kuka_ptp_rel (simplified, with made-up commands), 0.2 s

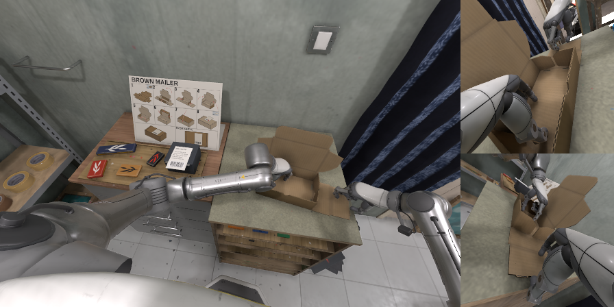R joints 5 39 -5 105 77 -68 -49, 536 -316 877, 11 20 -97, 47 86 23, 30, tips 15 18 121, 17 83 123, 7 47 80, -11 43 71. L joints 34 19 -58 102 25 -65 23, 556 -62 886, 1 0 -100, -65 76 -1, 40, tips 13 -13 133, 16 -92 135, 7 -47 80, -11 -44 71. Torso joints 846. Base. Head 15 50. Camera 123 19 1540, 62 17 -77, 26 -97 0

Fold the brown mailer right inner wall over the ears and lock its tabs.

R: PTP_REL {A1 0.10, A2 -0.41, A3 -0.55, A4 0.51, A5 -0.81, A6 0.22, A7 0.79}
R: GRIP(30.3)
L: GRIP(47.8)
